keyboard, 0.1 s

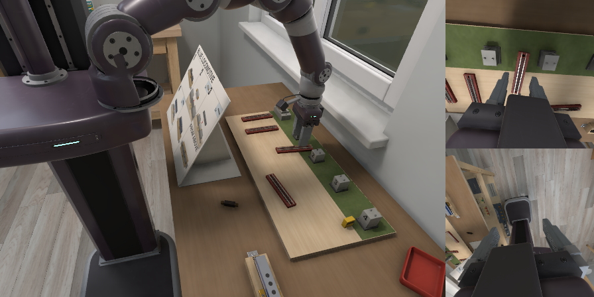R -370 191 150, 0 100 0, -97 0 -24, 94. L 253 508 677, 0 100 -1, 13 -1 -99, 46. Base. Camera 576, 0 64 77, 100 -1 0

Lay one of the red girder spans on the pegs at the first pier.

L> f2
